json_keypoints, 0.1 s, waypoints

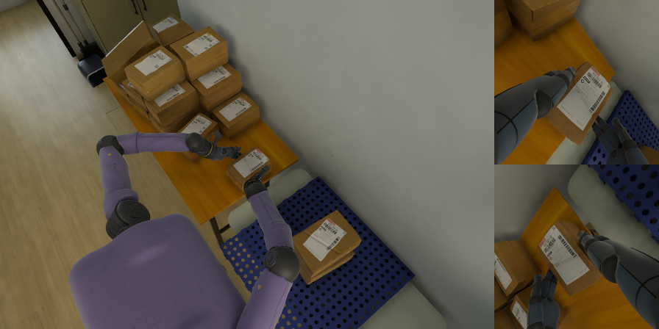R 543 280 128, 2 98 -22, 38 -21 -90, 27, tips 51 88 63, 26 130 84, 7 130 84. L 543 324 117, 33 -86 -39, -47 -51 72, 26, tips 51 -88 63, 26 -130 84, 7 -130 84. Camera 232 -241 1198, 27 43 -86, 81 -58 -4
{"right": {"points": [540.5, 162.4, 154.0, 534.1, 284.4, 149.0, 551.7, 274.7, 106.9], "thumb": [51.5, 88.1, 63.3], "index": [26.3, 130.4, 84.1], "middle": [7.2, 130.4, 84.1]}, "left": {"points": [504.1, 427.8, 163.6, 532.3, 312.7, 133.6, 554.2, 336.1, 100.2], "thumb": [50.6, -88.0, 63.5], "index": [26.3, -129.9, 84.4], "middle": [7.2, -129.9, 84.4]}}

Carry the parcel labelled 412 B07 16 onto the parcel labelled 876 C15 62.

{"right": {"points": [538.5, 184.6, 153.9, 532.1, 306.5, 149.0, 549.6, 297.0, 107.4], "thumb": [51.2, 88.3, 63.5], "index": [26.3, 130.0, 83.5], "middle": [7.2, 129.3, 84.2]}, "left": {"points": [505.0, 403.6, 160.5, 533.3, 288.6, 130.6, 555.3, 312.1, 97.1], "thumb": [50.7, -88.0, 63.5], "index": [26.3, -129.3, 84.4], "middle": [7.2, -129.9, 84.0]}}
